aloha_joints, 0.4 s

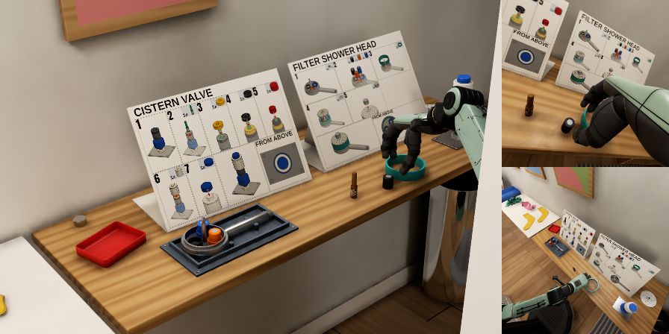R joints 40 -7 114 20 -65 -12, 498 -226 71, 23 11 -97, 88 -45 15, 51, tips 20 21 148, 31 92 150, 8 91 150, -13 48 80. Torso joints 718. Base. Camera -368 1170 908, 62 -63 -46, -73 -69 -4
[0.704, -0.114, 1.992, 0.356, -1.132, -0.201, 0.45, 0.020, 0.021, 0.148, 0.031, 0.092, 0.150, 0.008, 0.091, 0.150, -0.013, 0.048, 0.080, 0.718, 0.000, 0.000, 0.000]

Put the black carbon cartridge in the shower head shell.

[0.651, -0.135, 1.946, 0.329, -1.052, -0.172, 0.32, 0.019, 0.027, 0.148, 0.031, 0.083, 0.150, 0.008, 0.082, 0.150, -0.013, 0.048, 0.079, 0.718, 0.000, 0.000, 0.000]
